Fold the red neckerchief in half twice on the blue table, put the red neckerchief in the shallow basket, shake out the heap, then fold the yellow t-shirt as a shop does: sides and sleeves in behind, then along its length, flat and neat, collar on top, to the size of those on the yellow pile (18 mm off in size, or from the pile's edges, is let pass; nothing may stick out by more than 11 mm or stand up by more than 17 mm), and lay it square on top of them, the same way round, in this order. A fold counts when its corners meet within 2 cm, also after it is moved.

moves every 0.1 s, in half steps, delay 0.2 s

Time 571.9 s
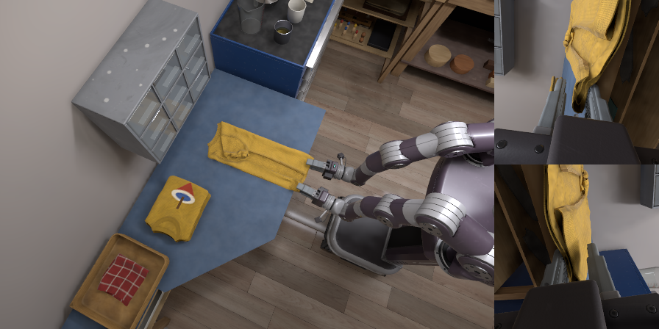C570 R570797360406511533490401504028e632722341 L557793332415511551510599495028e619721292

R502504499501500502487 L502504499501500502487
R502506499 L502506499
R502506499500500500493 L502506499500500500493
R504506500 L504506498
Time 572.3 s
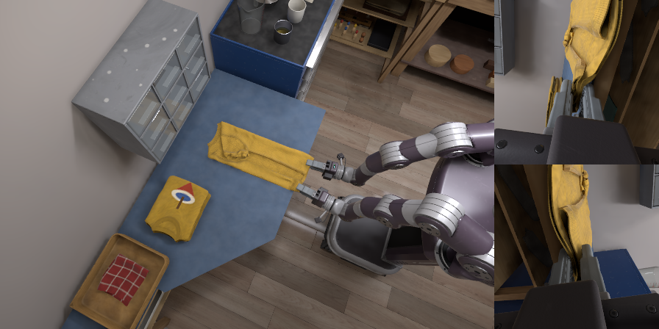C570 R570798359406510533491401504006e632724341 L557795332415510551509600495006e619722292

R504504500 L504504498
R502502499 L503502501
R502502499 L502502499
L502502499
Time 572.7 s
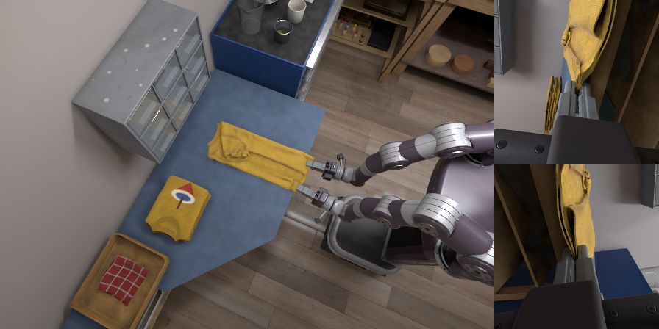C570 R571799359406510533491401504006e633725341 L557796332415510551509599495006e620723292

hold
hold
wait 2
R504496498499500498500 L505496497
R505492497 L509494496499500498500
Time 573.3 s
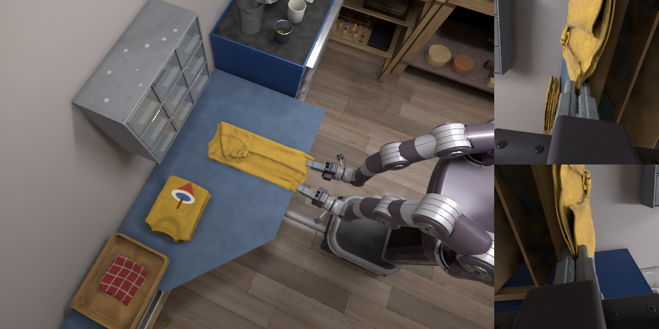C570 R571799359406510533491400504006e633726341 L557796332415510551509599495006e620724292

R507488497498500496500 L515494493498500496500
R509486496 L516494492
R509486496497500499500 L516494492499500498500
R511490495498500496500 L518496492498500496500
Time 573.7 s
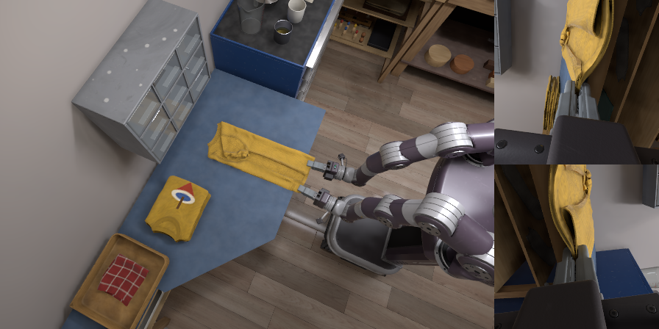C570 R572797359406512533489401505006e632722341 L560795331415512551511599494006e620721292

R511492495498500496500 L520496491498500496500
R513494494498500496500 L521494493498500496500
R516494492 L521496493
R521494493498500496500 L522496490498500496500
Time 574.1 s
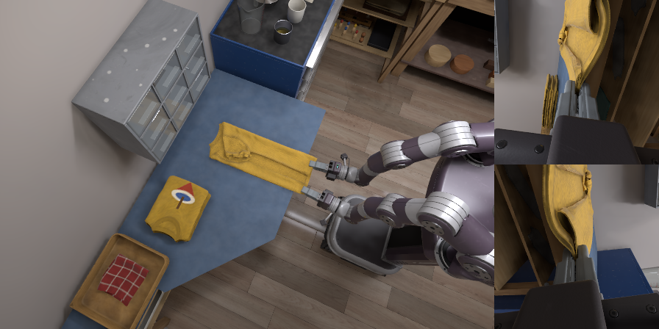C570 R575796358407516532486401506006e631719340 L564795329415515551514599493006e621718292

R522494490498500496500 L525496488498500496500
R524494489498500496500 L525496488498500496500
R524494489498500496500 L525496488498500496500
R526496490498500496500 L526496490498500496500
